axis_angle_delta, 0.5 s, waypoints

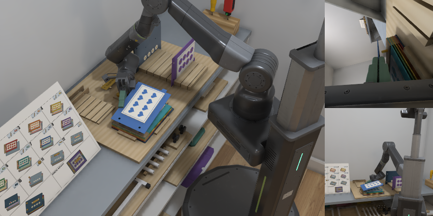R 308 431 879, -82 54 -20, 11 -19 -98, 1. Base. Camera -764 841 1961, 63 -35 -69, -49 -87 -1

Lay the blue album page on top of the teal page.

position: 0.0 -0.1 -0.9; rotation: -0.39 0.92 0.06 0.1; gripper: 0.0
base: 0.0 0.0 0.0
